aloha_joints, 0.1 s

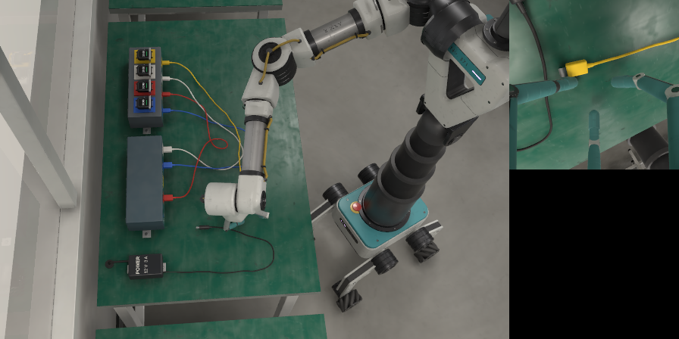R joints 71 18 -88 71 87 -96 -140, 553 -94 24, -37 -8 -93, -90 -22 38, 50, tips 0 -31 199, 28 16 199, -27 16 199. Torso joints 423. Base. Camera 941 398 1544, -28 -35 -89, -85 52 6
[1.231, 0.317, -1.539, 1.240, 1.525, -1.684, -2.448, 0.29, 0.000, -0.031, 0.199, 0.028, 0.016, 0.199, -0.027, 0.016, 0.199, 0.423, 0.000, 0.000, 0.000]

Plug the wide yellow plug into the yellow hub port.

[1.235, 0.318, -1.538, 1.213, 1.523, -1.686, -2.477, 0.29, 0.000, -0.031, 0.199, 0.028, 0.016, 0.200, -0.028, 0.016, 0.199, 0.423, 0.000, 0.000, 0.000]
